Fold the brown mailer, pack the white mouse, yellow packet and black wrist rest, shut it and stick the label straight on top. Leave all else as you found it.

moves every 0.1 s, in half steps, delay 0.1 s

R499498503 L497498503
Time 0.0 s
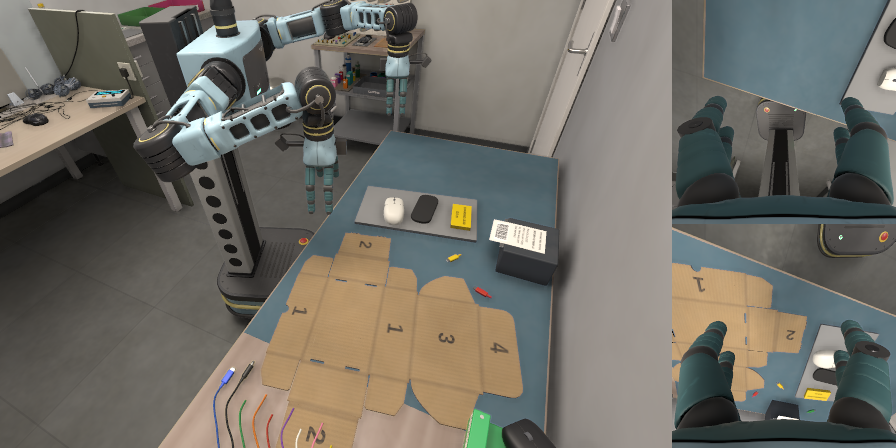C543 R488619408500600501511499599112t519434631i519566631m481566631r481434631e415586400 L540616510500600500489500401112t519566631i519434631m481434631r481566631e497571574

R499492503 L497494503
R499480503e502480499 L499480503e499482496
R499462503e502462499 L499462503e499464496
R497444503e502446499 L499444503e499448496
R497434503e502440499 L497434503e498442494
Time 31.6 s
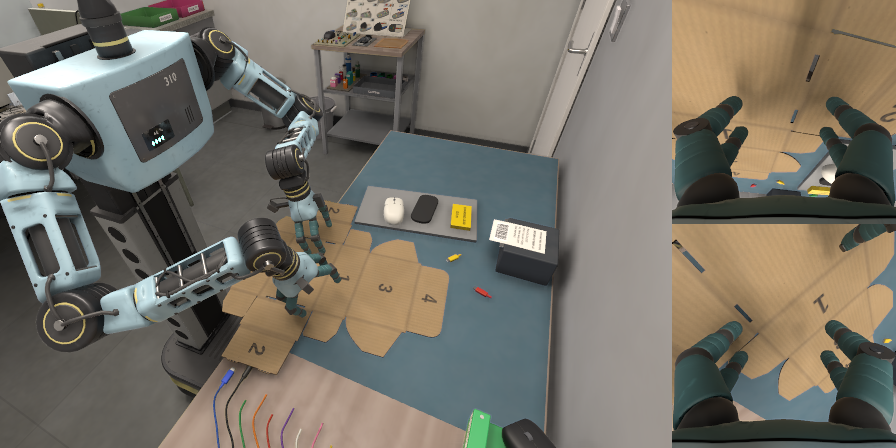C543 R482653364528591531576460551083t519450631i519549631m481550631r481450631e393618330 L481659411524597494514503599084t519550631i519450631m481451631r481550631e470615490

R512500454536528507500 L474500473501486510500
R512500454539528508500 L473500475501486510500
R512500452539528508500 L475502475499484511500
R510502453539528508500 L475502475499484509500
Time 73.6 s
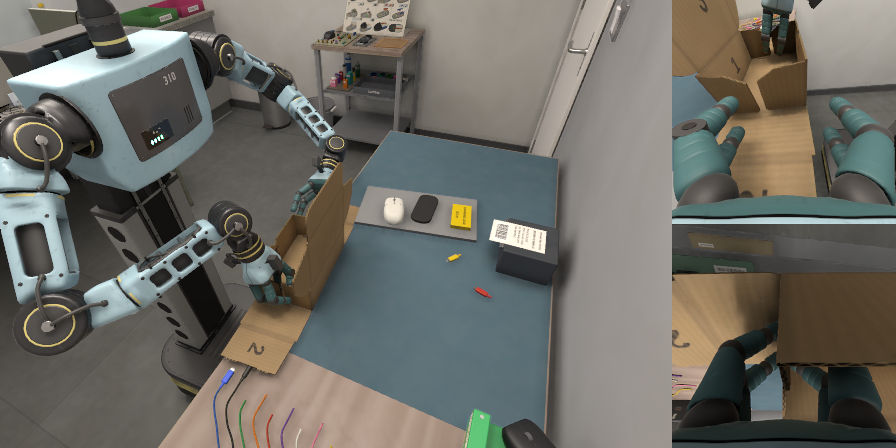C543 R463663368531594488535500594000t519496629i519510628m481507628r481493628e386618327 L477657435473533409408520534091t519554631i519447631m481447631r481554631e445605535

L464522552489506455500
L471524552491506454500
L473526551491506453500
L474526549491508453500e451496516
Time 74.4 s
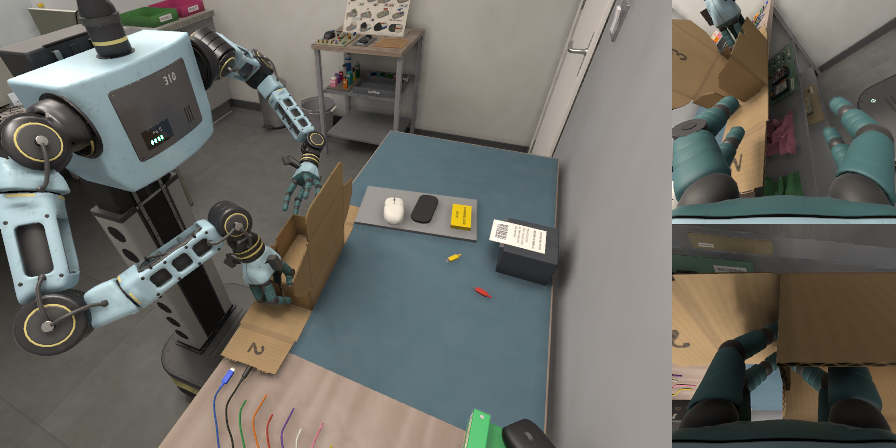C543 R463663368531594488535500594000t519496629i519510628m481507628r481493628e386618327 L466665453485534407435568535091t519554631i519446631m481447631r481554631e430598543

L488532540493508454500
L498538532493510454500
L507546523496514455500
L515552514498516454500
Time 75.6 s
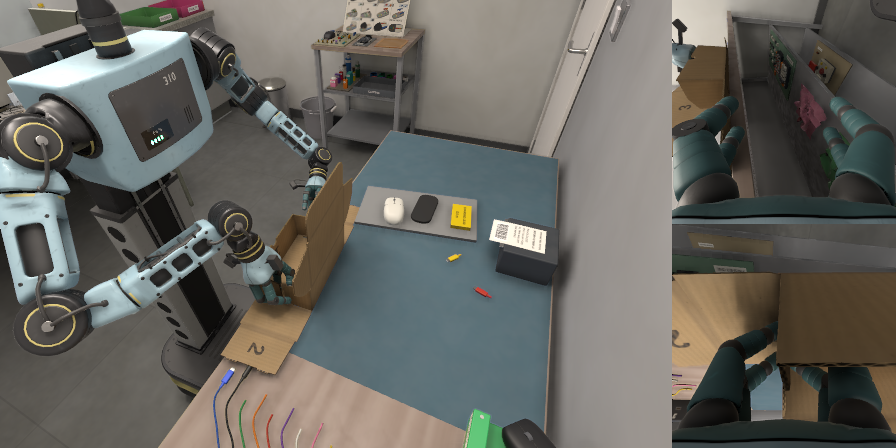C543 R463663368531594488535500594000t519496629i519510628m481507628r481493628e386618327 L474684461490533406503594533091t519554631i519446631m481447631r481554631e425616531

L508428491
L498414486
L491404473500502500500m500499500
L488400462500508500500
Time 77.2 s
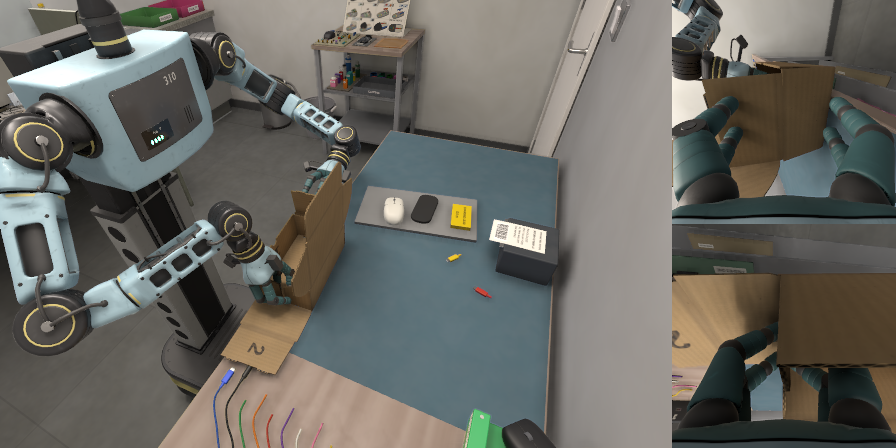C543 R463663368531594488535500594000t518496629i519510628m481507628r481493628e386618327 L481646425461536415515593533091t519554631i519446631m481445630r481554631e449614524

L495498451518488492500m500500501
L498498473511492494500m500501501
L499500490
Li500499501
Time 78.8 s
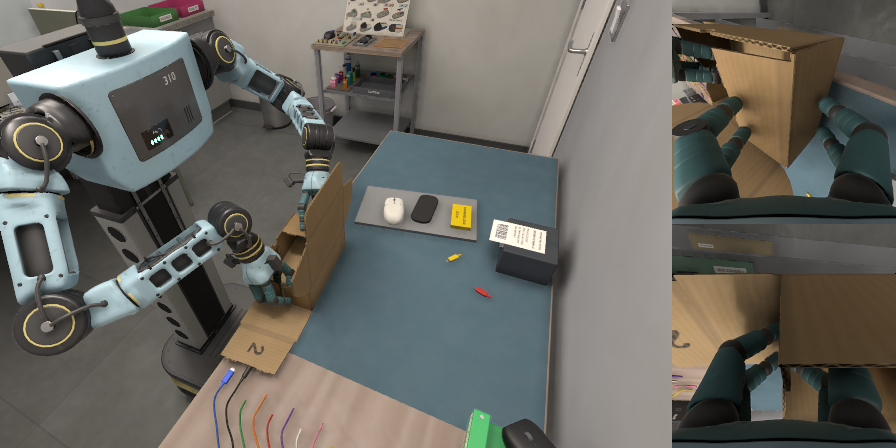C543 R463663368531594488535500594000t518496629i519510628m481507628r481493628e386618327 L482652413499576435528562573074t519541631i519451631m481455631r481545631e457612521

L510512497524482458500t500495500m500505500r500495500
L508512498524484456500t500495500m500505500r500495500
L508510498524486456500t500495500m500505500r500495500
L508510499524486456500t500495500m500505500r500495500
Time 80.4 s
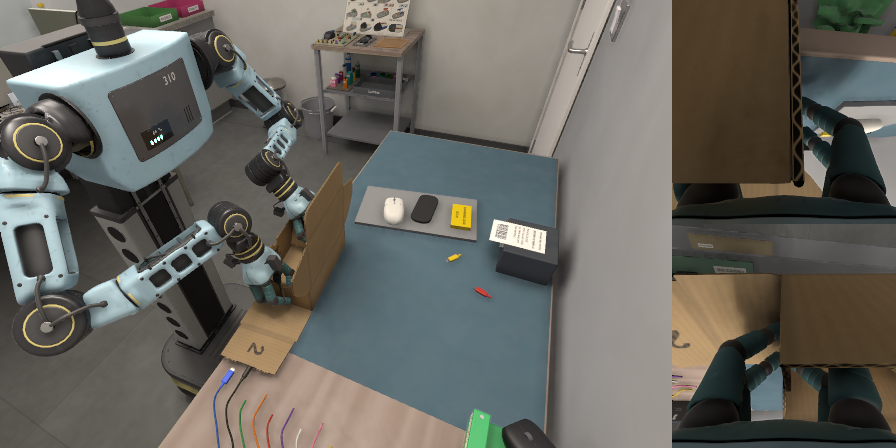C543 R463663368531594488535500594000t518496629i519510628m481507628r481493628e386618327 L487657415564573476536500593052t519517631i519448630m481467631r481523631e454624504

Lt500495500r500494500
Lt500495500r500494500
Lt500495500r500494500
Lt500500499r500494500
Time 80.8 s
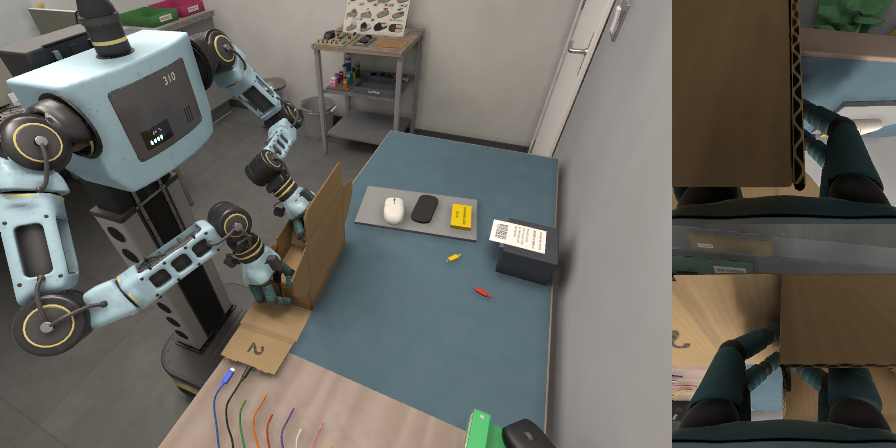C543 R463663368531594488535500594000t518496629i519510628m481507628r481493628e386618327 L487657415564573476536500593047t519512631i519448630m481467631r481517631e454624504

Lr500494500
L501498497r500494500
Lr500494500
L500498500t500492497i500516501m500513497r500488494
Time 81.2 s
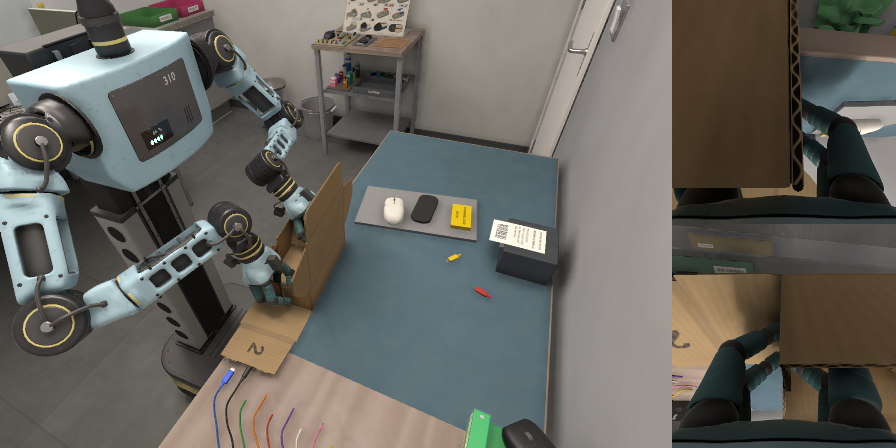C543 R463663368531594488535500594000t518496629i519510628m481507628r481493628e386618327 L487657415564573476536500593047t519512631i519448630m481467631r481511632e454624504

Lt500485493i500530499m500526493r500477486
Lt500479489i500541495m500535487r500468478
Li500528496m500529489r500471480
Lt500485492i500521496m500524491r500474483
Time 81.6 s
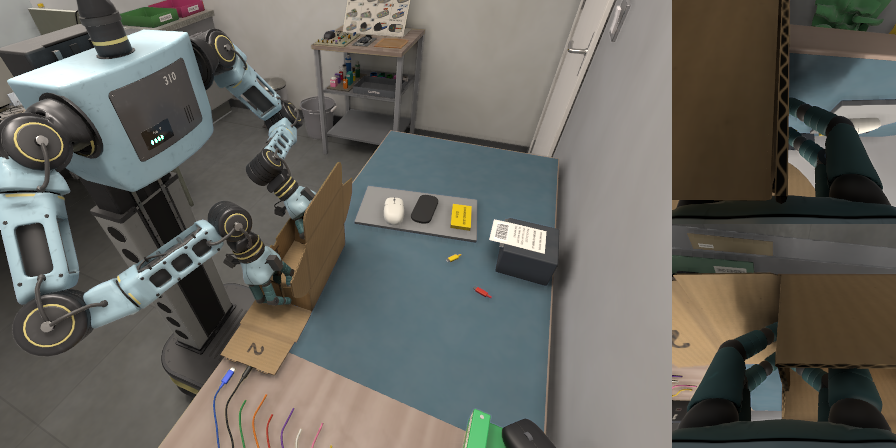C543 R463663368531594488535500594000t518496629i519510628m481507628r481493628e386618327 L488657415564573476535500594022t519506628i519468631m481476629r481505629e454623504

Li500518496
hold
Li500513496
hold
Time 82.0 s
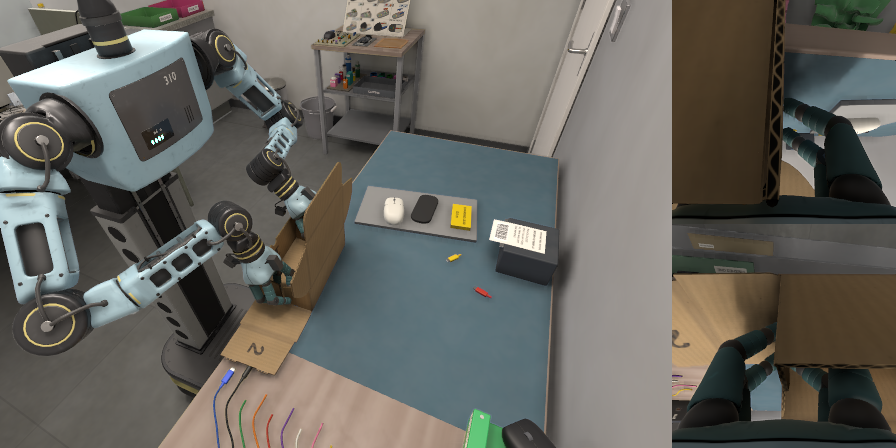C543 R463663368531594488535500594000t518496629i519510628m481507628r481493628e386618327 L488657416564573476535500594012t519504628i519475631m481480629r481504629e454623504

Lt500488493i500507498r500477484
hold
hold
L492504490502500499500
L492508490506500498500
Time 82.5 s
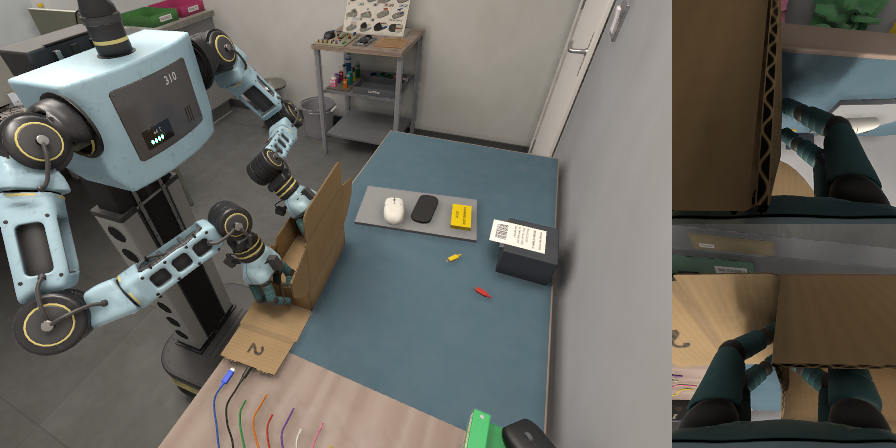C543 R463663368531594488535501594000t518496629i519510628m481507628r481493628e386618327 L488657416564573476535499594006t519503627i519480629m481482628r481502628e454623504

L492510488510500497500
L492510488510500497500
Rt501501500 L492512488511502496500
L492516488512502498500
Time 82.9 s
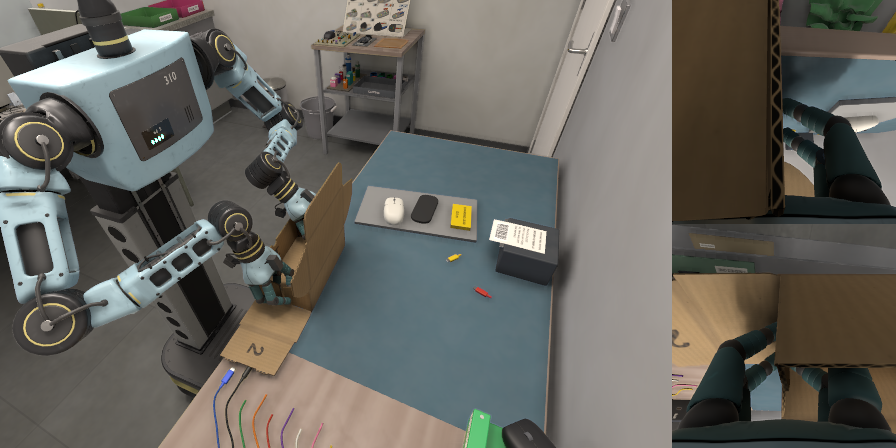C543 R462663368531594488535501594000t518495629i519510628m481507628r481493628e386618327 L488658416566573480535495594006t519502627i519480629m481483628r481503628e454624502

Rt501502500 L492518488510502499500i500508498
Rt501504499 L492522488508502499500
Rt502506499
Rt502507499 L492522490
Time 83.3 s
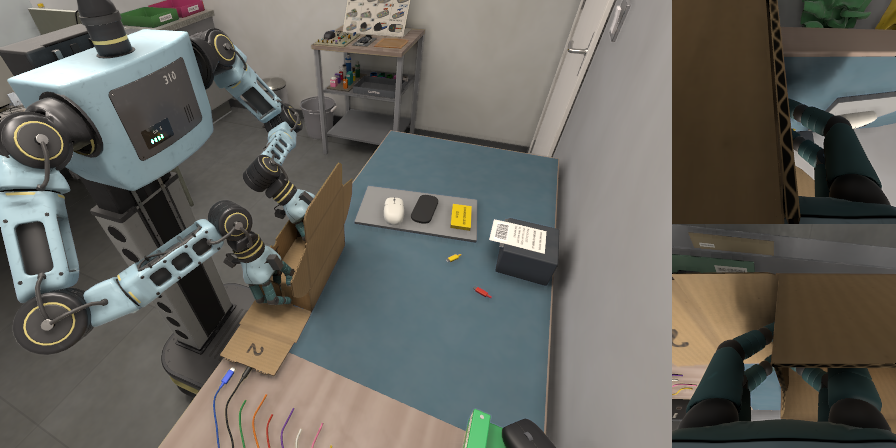C543 R463663368531594487535501594000t518494629i519509628m481507628r481493628e386618327 L488658416568572483535490593005t519502627i519481629m481484627r481504629e455625500

hold
hold
hold
R502512499501502497500 L496514489499504504500
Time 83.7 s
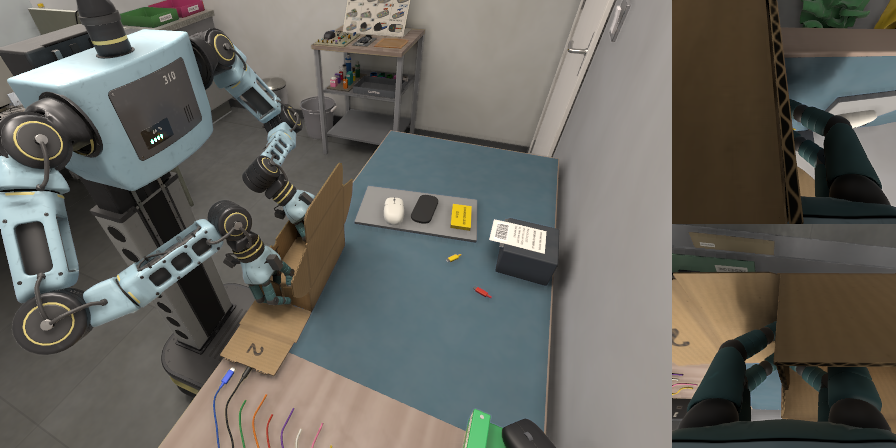C543 R462662368531594487535501594000t519495630i519510629m481508628r481493628e386618327 L488658415568571483535489593005t518502627i519481629m481484627r481504629e455625500

R502512499501504497500 L503510489496506506500
R502512499501508497500 L510508484494510506500
R500512500501512497500 L516506478495514504500
R500514500501514497500 L521506474499516503500
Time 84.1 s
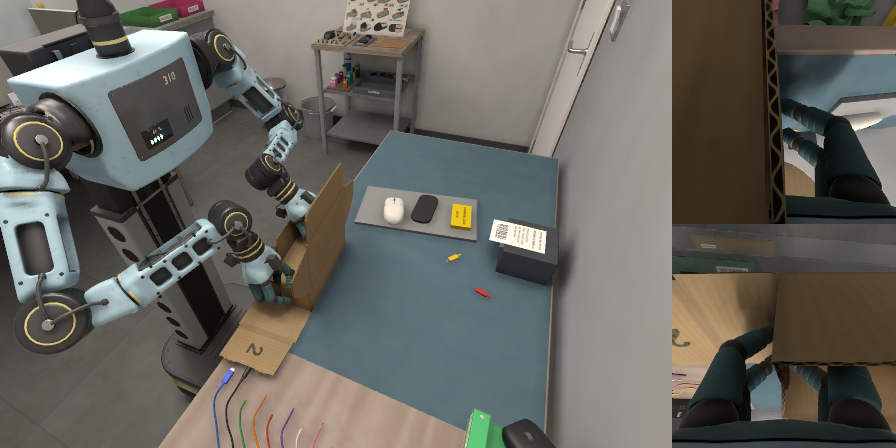C543 R462662368531594486537501593000t519495630i519510629m481508628r481493628e386618328 L489658415566572479538492592004t519502626i519481629m481484627r481504628e455624502

R500514500501516497500 L521506474499516503500
R500514500503514497500 L518506477501514502500
R501514502503512497500 L513506481501512502500
L508506485
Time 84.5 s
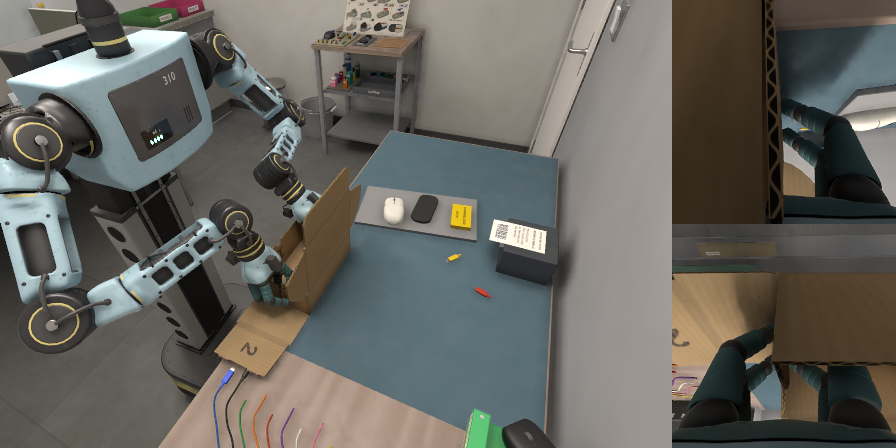C543 R462662367530594484544501590000t519495630i519510629m481508628r481493628e386619329 L492658412564573473545493589004t519502626i519481629m481484628r481504628e457622502

R503514503501504497500
hold
hold
L496510489502500499500t500492496i500506498m500513495r500482489
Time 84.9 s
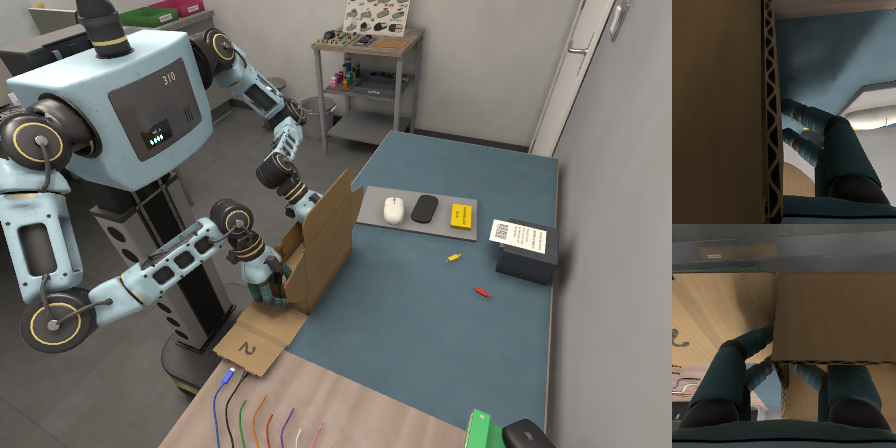C543 R462662367529594483546501589000t519495630i519509629m481508628r481493628e386619329 L493658411563573472547492588004t519502626i519481629m481484628r481504628e458622502

L493514485506500498500t500497499i500502500m500505499r500494497
L492512488503500501500t500501500i500499500m500499500r500501500
L492506490497500505500t500503500i500496500m500496500r500502500
L496502493492500507500t500503499i500494500m500494500r500503499
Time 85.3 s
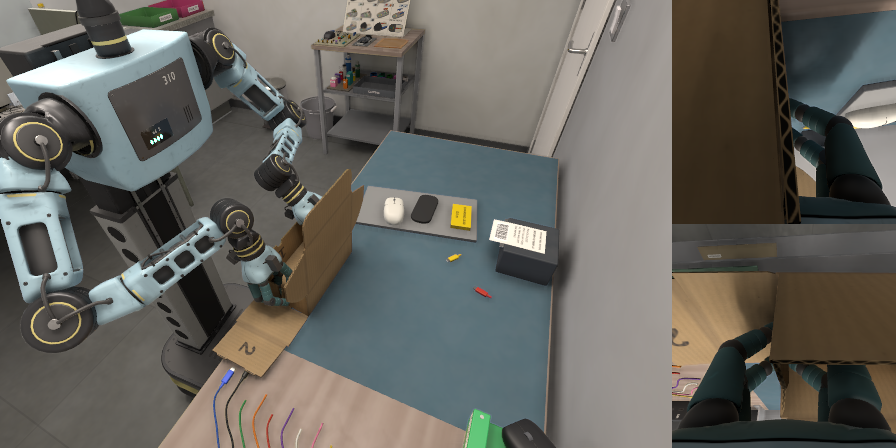C543 R462662367529594483546501589000t519495630i519509629m481508628r481493628e387619329 L493659411564572473547491588008t518505628i519481629m481484628r481508629e458622501

L499492496489500510500t500523502i500482501m500480502r500522500
L497478503496500520500t500535502i500475502m500473503r500537500
L497460511507498529500t500536501i500481501m500478502r500536499
L493448517517498539500t500517500i500492500m500490501r500518500
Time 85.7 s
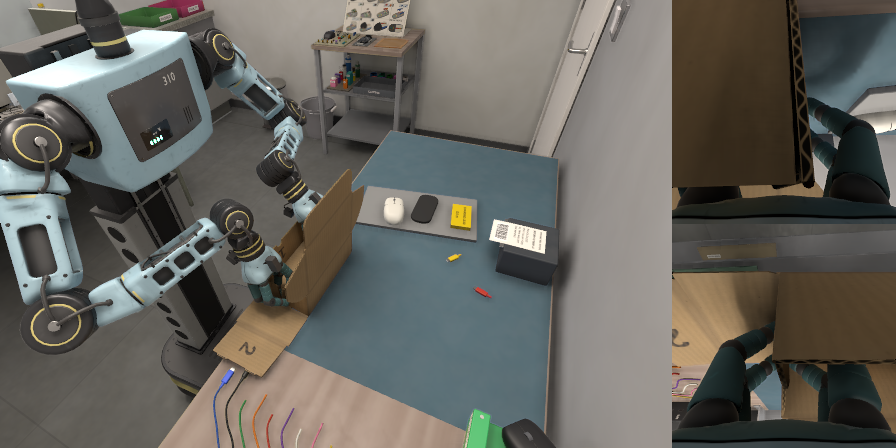C543 R462662367529594484546501589000t519495630i519509629m481507628r481493628e387619329 L492657410558576471547498588054t518532630i519462631m481464630r481532631e458622502

L491444518520500542500t500503501m500499501r500504501e539480470
L491444518521500544500r500497501
L492444520523500543500i500501500
L495452523524500542500
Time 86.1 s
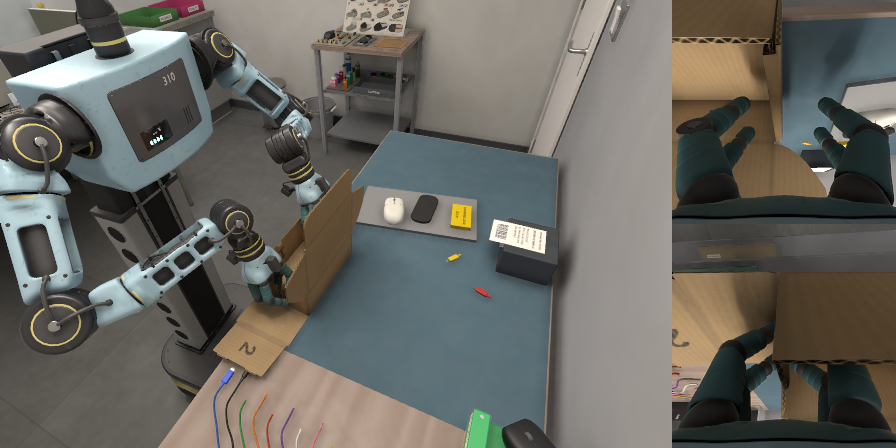C543 R462662367529594484546501589000t519495630i519509629m481507628r481493628e387619329 L490648413539590480547500588067t518542631i519458631m481459631r481542631e464619499

L500462525528500541500e537474460
L506476530531498538500e543464465
L511486532533498536500m500499500e543458471
L512500530529498530500e536464480
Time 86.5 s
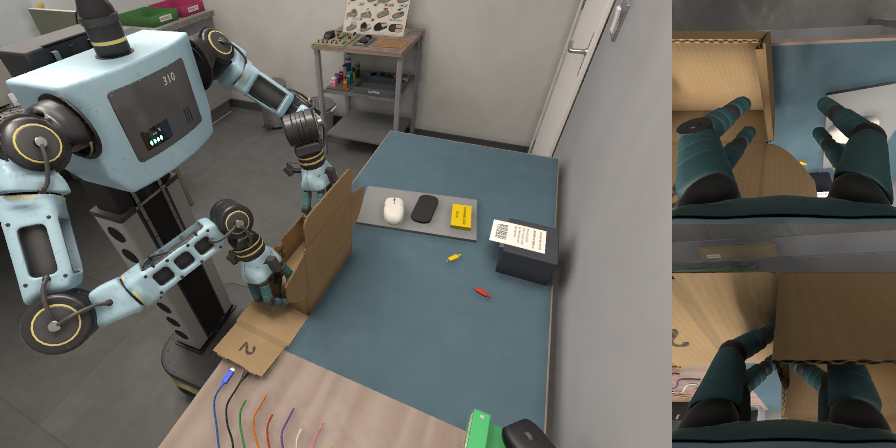C543 R462662367529594484546501589000t519495630i519509629m481507628r481493628e387619329 L489642418517598495547496588066t518541631i519459631m481459631r481541631e470615492

L510512524523498524500e523474488
L505520515e516482497
L502520508e509488503
L501514504503500501500
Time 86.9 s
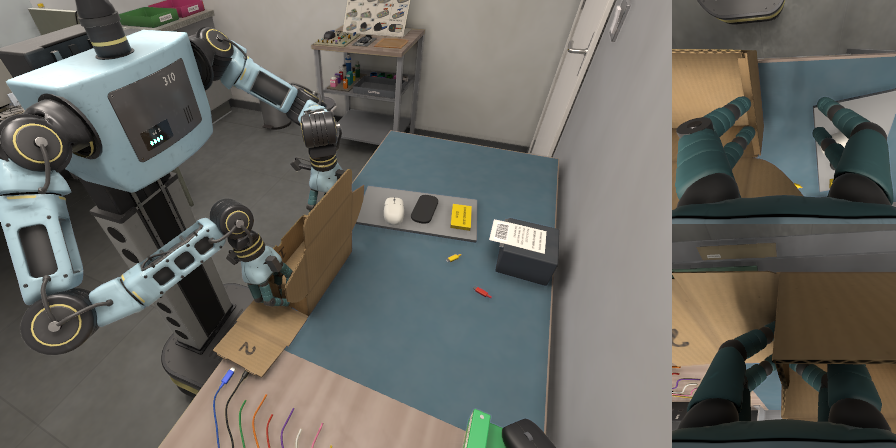C543 R462662367529594484546501589000t519495630i519509629m481507628r481493628e387620329 L490643421505600507547492588066t518541631i519459631m481459631r481541631e474610490

hold
hold
hold
R503510501t500500499i500495498m500495498r500505498 L501510502i500500501m500501500
R502508499501502497500t500500501i500499500m500499500r500501500 L501514502e503494503
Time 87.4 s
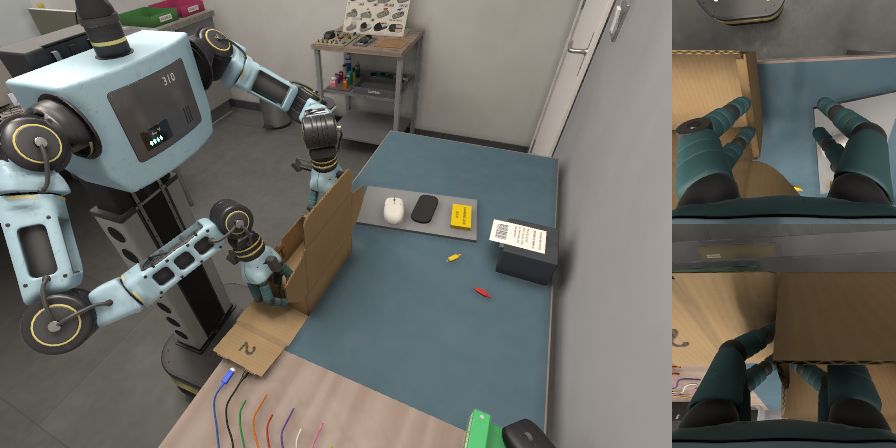C543 R462662367529594484546501589000t519495630i519509629m481508628r481493628e387620329 L491644422504600507547492588066t518541631i519459631m481459631r481541631e475609490

R502502499t500498500i500502500m500502500r500498500 L501516502e506488506
R502492499t500496501i500504500m500504500r500496500 L501520504i500500501e508486506
R502458499t500484501i500512501m500512501r500488501 L501522504e506490506
R498420501t500474501i500528501m500526502r500474502 L501524504e506492504
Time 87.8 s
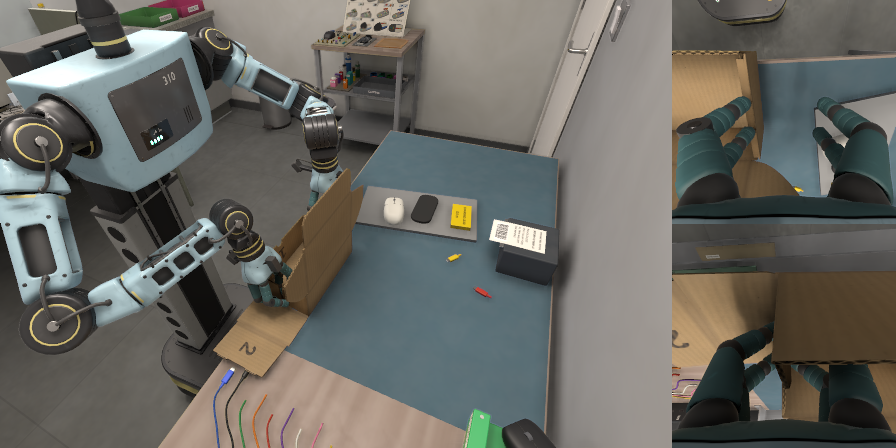C543 R462662367530594484547500588004t519493630i519513629m481510628r481490629e386619329 L491645421503600506547493588066t518541631i519459631m481459631r481541631e476607491

R497394503t500465500i500535502m500536503r500465502 L501522504e503496501
R495390504t500469500i500531501m500532502r500468501 Li500500501m500500501e502498499
R497420503i500517500m500520500r500480500 L501514504
L501508504e508490498
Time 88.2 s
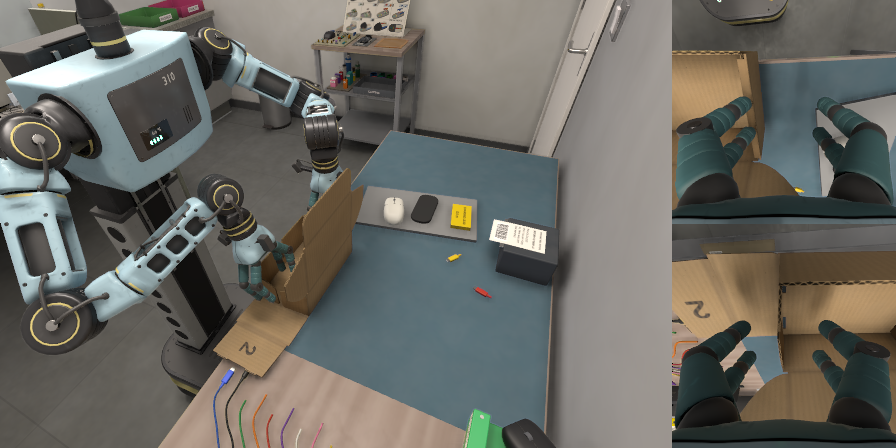C543 R462645367531594484547499588075t519455631i519546632m481544632r481456631e390617328 L491645421503600505547494588065t518541631i519459631m481460630r481541631e477605492

L501506504
hold
R501498502r500499500 Lm500500501
L499508503i500500501
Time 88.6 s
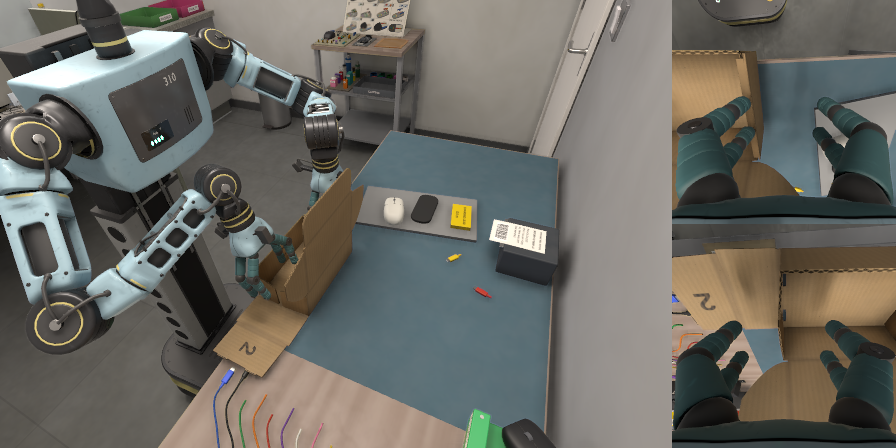C543 R462642367530594484547500588083t519450631i519550631m481550631r481451631e392617328 L491645422503600506547493588066t518541631i519458631m481459631r481541631e478604493

Li500501501
hold
R490502495508500498500 L498502501i500501501
R472508486520500491500 L497488499m500501501e511482494
R454512475534500487500 L487486479e518472479
R444514470541500484500 L471494451e525464454
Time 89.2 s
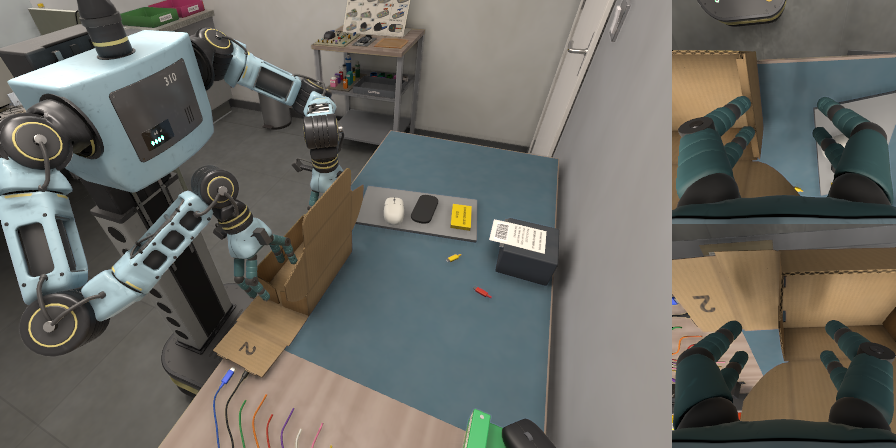C543 R460643366532594488547495588084t519450631i519550631m481550631r481450631e388616326 L491644422503600507547492588066t518541631i519458632m481458631r481541631e479603492

R439514469542500482500 L459514432e520472439
R438514470544502481500 L462540435i500500499m500500499e510488440
R440514471542502482500 L472564452e496508457
R444514472539500483500 L486580475e488522477
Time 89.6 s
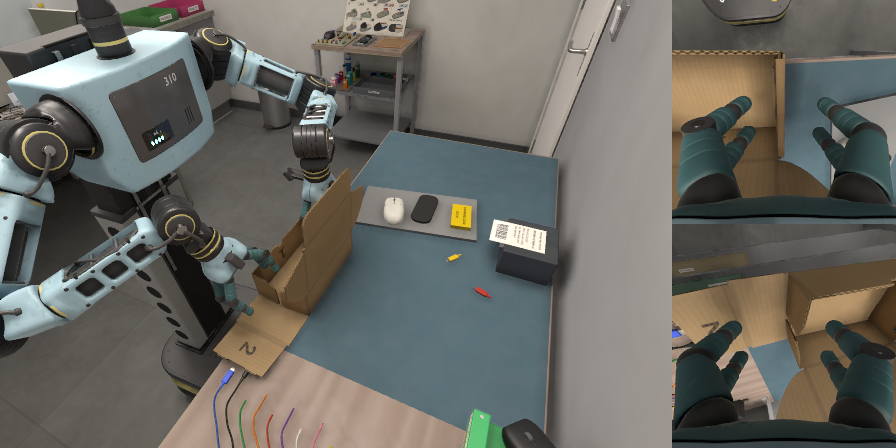C543 R451645361541591510546470583084t519450631i519550631m481550631r481450631e364606317 L486646412504600508547491588065t518541631i519459632m481459632r481541631e482599484

R451512478537498484500e483254440 L493584492e485526492
R451514485541498484500e556222454 L498570501
R446514484546498485500 L499552504
R441514475548500484500 L501536504
